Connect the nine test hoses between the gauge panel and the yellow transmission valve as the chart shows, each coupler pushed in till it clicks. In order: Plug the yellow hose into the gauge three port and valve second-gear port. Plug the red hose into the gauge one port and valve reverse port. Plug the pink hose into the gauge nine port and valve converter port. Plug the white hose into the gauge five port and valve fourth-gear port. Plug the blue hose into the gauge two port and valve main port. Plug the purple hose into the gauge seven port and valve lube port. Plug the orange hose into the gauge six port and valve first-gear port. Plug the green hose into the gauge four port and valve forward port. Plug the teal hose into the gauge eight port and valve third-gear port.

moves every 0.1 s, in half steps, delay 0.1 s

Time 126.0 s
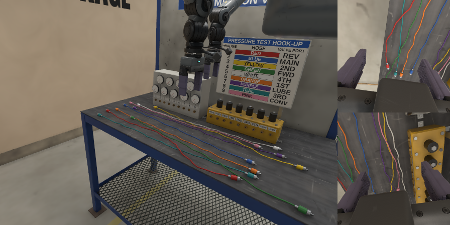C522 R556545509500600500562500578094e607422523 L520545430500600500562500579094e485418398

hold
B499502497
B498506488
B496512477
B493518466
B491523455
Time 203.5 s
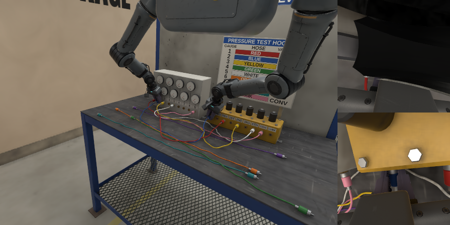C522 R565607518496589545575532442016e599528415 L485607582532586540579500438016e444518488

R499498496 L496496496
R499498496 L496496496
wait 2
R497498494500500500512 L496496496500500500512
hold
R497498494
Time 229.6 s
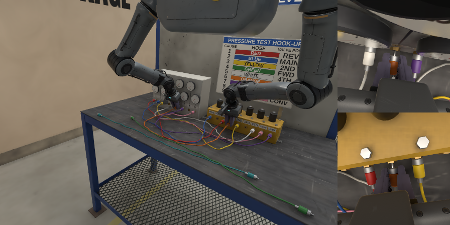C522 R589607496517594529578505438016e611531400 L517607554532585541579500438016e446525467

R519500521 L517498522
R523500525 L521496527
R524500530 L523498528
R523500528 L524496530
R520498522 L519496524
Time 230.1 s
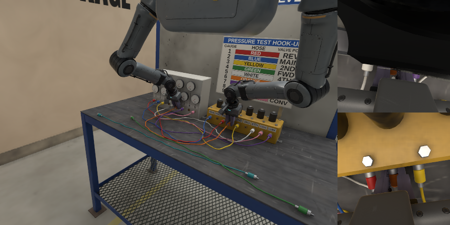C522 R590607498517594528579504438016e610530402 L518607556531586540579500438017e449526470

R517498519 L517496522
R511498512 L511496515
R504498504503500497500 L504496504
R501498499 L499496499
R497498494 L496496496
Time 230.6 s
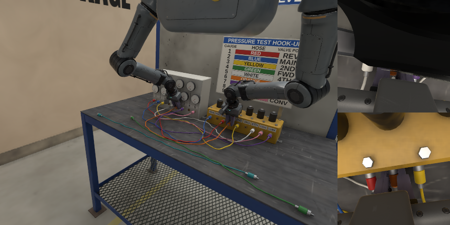C522 R590608498517594529579505438016e610530401 L518607556532585541579500438016e448526470

R497498494 L497496494
hold
hold
R496498493500500500512 L496496493501502499512
hold
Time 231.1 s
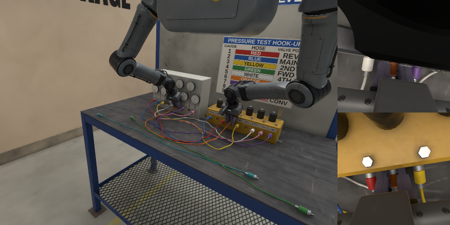C522 R590608498517594530579505438016e610530401 L518607556532585542579500438016e448526469

R496498493 L496496493500500500500
hold
hold
hold
R497488494 L495490497
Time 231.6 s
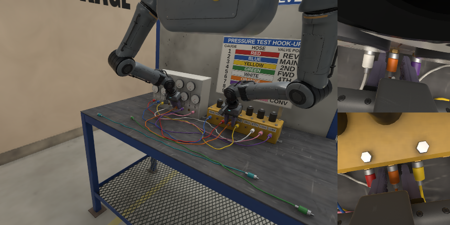C522 R589607497517594530579505439028e611530400 L517606554532585542579500438028e447525468

R494466481 L486472488
R491456457 L470460479500498500500
R495456429 L455460471499492499500
R501466411499508499500 L451468469500482497500
R508480401499518499500 L453480475500474497500
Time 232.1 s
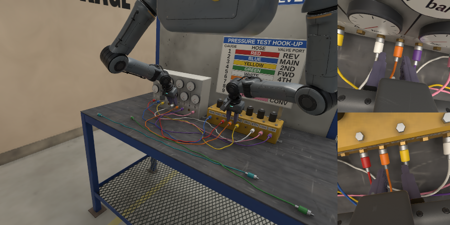C522 R588597485518594530578505438028e613532390 L510598550531585543581500442028e440521463

R512492403500526500500 L456490481500470497500
R515500409499534501500 L458494484500468497500
R515504414497536500500 L460498482500466497500
R513504416499536499500 L458500484500466497500
R516504416499538499503 L457502482500468497500
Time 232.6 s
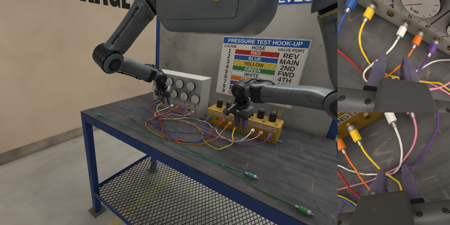C522 R592596460525594523557504418028e620530370 L498595544520584551595497469028e439519448

R515504414497538500500 L457502482500468497500
R510504416497536500500 L457502482500468497500
R513504416499536499500 L458504484500468497500
R514504417499536499500 L457504482500468497500
R513504416497536500500 L457504482500468497500
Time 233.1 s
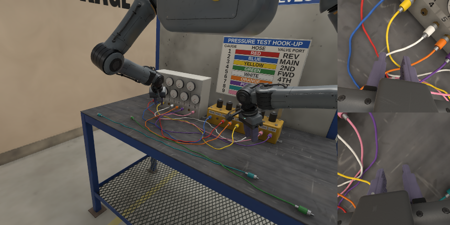C522 R596597436532594511525503403031e629523360 L486596539506584554600494499028e442518436

R512504414499536501500 L457504482500468497500
R512504414500536500500 L457504482500468497500e513498475
R513504416499536499500 L459504481500468497500e513498475
R512504417497536500500e507474454 L457502482500468497500e518500475
R510504416497536500500e500472449 L459504481500466497500e520500477
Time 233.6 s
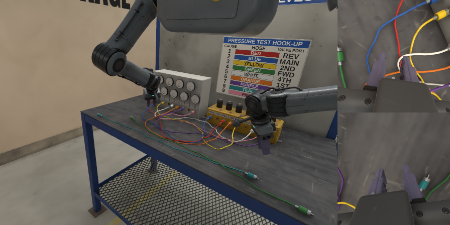C522 R599598413533594499490502401031e634515350 L474597534492584554595490530028e446517427

R510504416499536499500 L457504479500466497500
R512504417499536499500 L457504482500468497500
R510502416499536501500 L459504481500468497500
R509502414499536501500 L459506481500468497500
R510504413499536499500 L457506479500468497500
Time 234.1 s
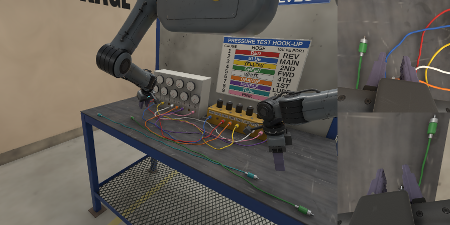C522 R602599389530594486456500410031e634506335 L462598529478584549581487558028e451518421

R512508414499532499500 L456508481499468496500
R513512410500524500500 L453512478499470499500
R513518416500516500500 L453518478499478499500
R515526438 L463526482
R510526464500502500500 L475524493500496500500
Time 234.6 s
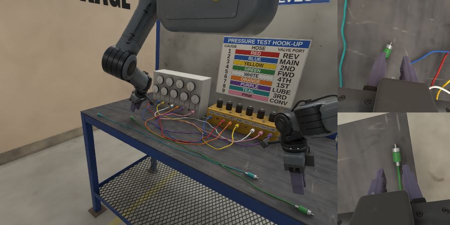C522 R605602366526594478436500423031e625496317 L450602523469586541563486576028e457519418

R505514485 L489512499
hold
hold
hold
R506510497500502500500 L498506504498510504500e483498508
R512522492500504500500 L495514510497518508504
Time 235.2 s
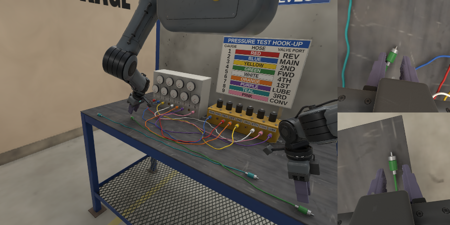C522 R606605363526594478436500423031e622494315 L447605522468585541562486577028e457519418

R513530491500506500500 L492518512494526511500
R513534491500506500500 L495522512491530511500
R510532493 L495526512492528512500
R504528496 L497530511495524510500
R504524499 L498534507497514505500
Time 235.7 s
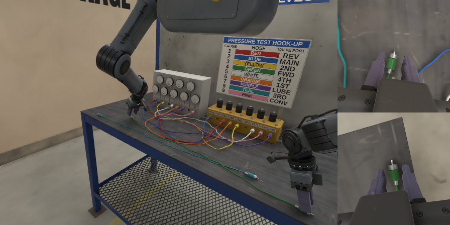C522 R609613360525594477433500426031e617497313 L446610525470585544580497560032e450519424

R500520500 L498534504
R500512500 L500524503
R501506499 L500510500
hold
hold
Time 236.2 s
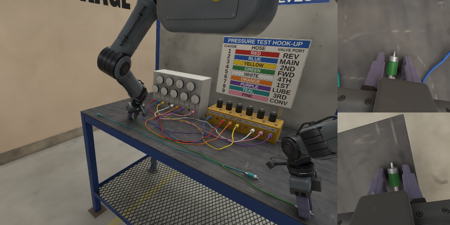C522 R610618360525594477433500426031e615500314 L445617527470585544583500555032e450521428

R500500500500500500469 L500500500500500500468
hold
hold
hold
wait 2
R500496503e507496502 L500498500
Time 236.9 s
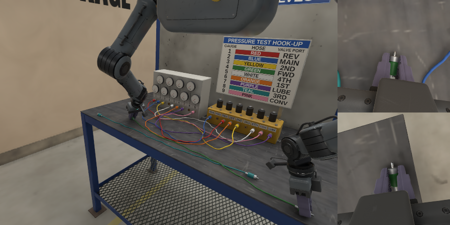C522 R610618360525594477433500426016e615500314 L445617527470585544583500555016e450521428

R500474508e513488499 L501484499
R499450520e516480494 L504468499
R499436541e510486496 L513456502499504499500
R503436567500496500500 L519450510500510500500
R507448588503486500500 L525456515500516500500
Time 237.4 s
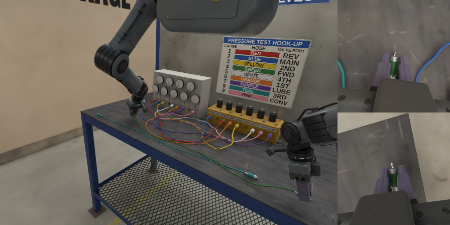C522 R610606367525594477433500426016e618497313 L447609527472585545585500553016e448518426

R508464595503474500500 L526468517500522500500e474484501
R510476595503468500500 L527474518500524500500
R510482595506466500500 L530476521500526500500
R508484592507464502500 L530480521500526500500
R509484594507464502500 L530484521500526500500
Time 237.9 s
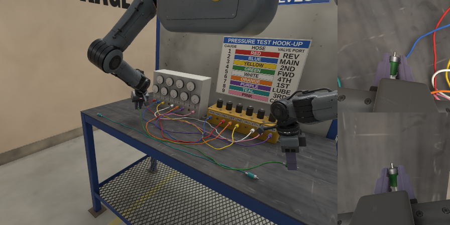C522 R612598393530595489456503410016e622504322 L455601532482585550594501534016e443515426

R505484595507464502500 L531486523499526499500
R505484595507464502500 L533486524500524497500
R499486595506464500500 L533486524501524499500
R491488592506464500500 L531490523500526500500
R485488594507464499500 L533490524500526500500
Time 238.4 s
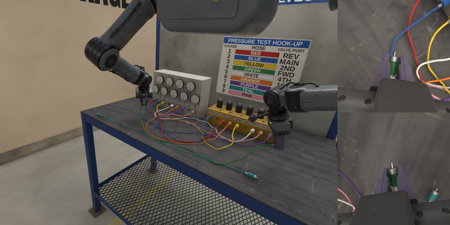C522 R613594419530595505489508401016e622514332 L464597538495585553599500510016e438513431

R477488594507466502500 L533490524500524500500
R468490590507464502500 L533490522500524500500
R459494586506464500500 L531490523500526500500
R457494584506464500500e505524568 L534490523499526499500
R453496582507464502500e494524565 L533490524499524499500
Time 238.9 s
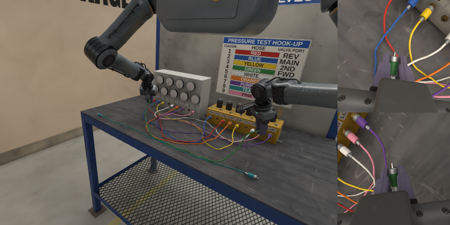C522 R605591444526594520523514404016e623523348 L473594545507585553599500486016e435513439

R448496579507466502500e491522562 L531490523500524500500
R446496578506466500500e489522566 L533492522500526500500
R447496582506464500500e489518569 L534494523500526500500
R447496582507464502500e485516567 L533496524500526500500
R446496578505464503500e481514566 L531498523500524500500
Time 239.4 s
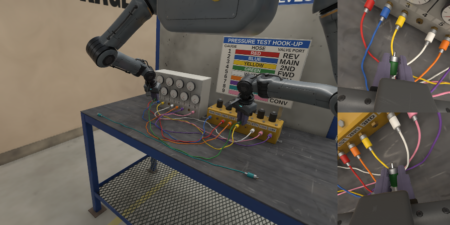C522 R590590467516593533554519418016e621529367 L482592551520585549593500463016e432514450

R446496578506464500500e479512567 L533502522500524500500
R446498583506468500500e476508572 L534506523500526500500
R444502585504472502500e473504581 L531512523499524499500
R449514586503482500500e473500586 L534524529499520499500
R456530583e471494588 L537536532500514500500
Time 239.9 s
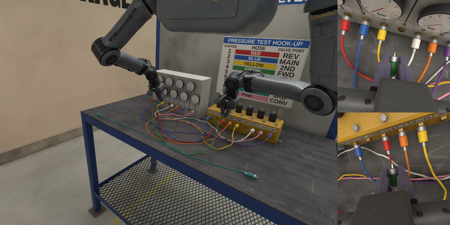C522 R575590490505592540576523439016e615531388 L491594558531585543582500442016e432514463

R471550572 L528540526500508500500
R484564557501500501500 L520542517500502500500
R497564535 L512538511
R505550517 L508530506
R505528506 L503516503
